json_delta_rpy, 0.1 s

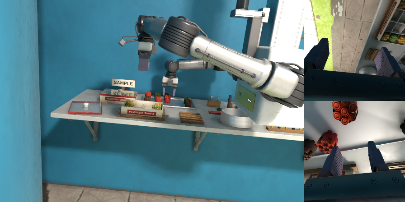R 376 -530 80, 0 0 -100, -100 2 0, 51. L 513 -71 286, 0 0 -100, 0 -100 0, 94. Base. Camera 443 997 407, 2 -97 -24, -100 -4 8

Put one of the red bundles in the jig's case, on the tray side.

{"right": {"position": {"x": 9.8, "y": -0.9, "z": 0.0}}}
